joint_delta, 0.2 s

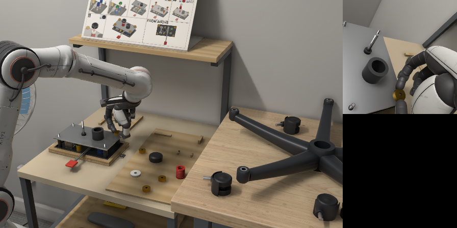R joints 20 16 101 26 70 -115, 616 -44 56, 2 4 -100, 59 80 5, 6, tips 17 46 154, 32 84 157, 9 63 100, -14 58 89, -30 57 79. Torso joints 342. Base. Camera -494 -786 785, 81 39 -44, 43 -90 1

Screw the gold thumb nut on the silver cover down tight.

R500499501500500500494t509505498i494496498m500500500r500500500l500500500 B500500500
